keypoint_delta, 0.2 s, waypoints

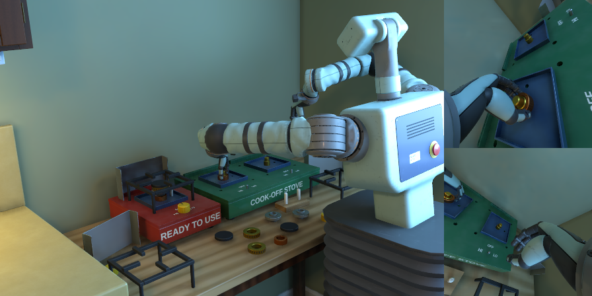R 253 453 1779, 0 100 0, -34 0 94, 16, tips 12 25 104, 20 54 105, 5 53 105. L -22 625 1776, 0 100 2, -22 2 -97, 32, tips 12 -17 104, 20 -62 105, 4 -62 106. Base. Camera 724, -1 28 96, 100 4 0

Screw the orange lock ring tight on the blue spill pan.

R500500500499500504502500496t500499500i500500500m500500500 L500499500502500513496501487t500496499i500502500m500502500 B500500500
